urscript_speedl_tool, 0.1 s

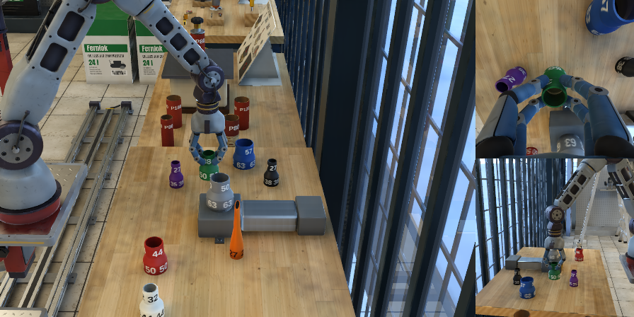R -72 800 1374, 1 100 0, 100 -1 0, 15, tips 19 -16 146, 18 15 146, -18 16 146, -18 -16 146. Camera 896, 1 50 86, 100 -1 0

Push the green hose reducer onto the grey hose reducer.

speedl(in_tool([0.000, -0.001, -0.163, 0.00, 0.00, 0.00]), a=5)
rq_move(254)
set_thumb([0.000, 0.000, 0.000])
set_index([0.000, 0.000, 0.000])
set_middle([0.000, 0.000, 0.000])
set_ring([0.000, 0.000, 0.000])
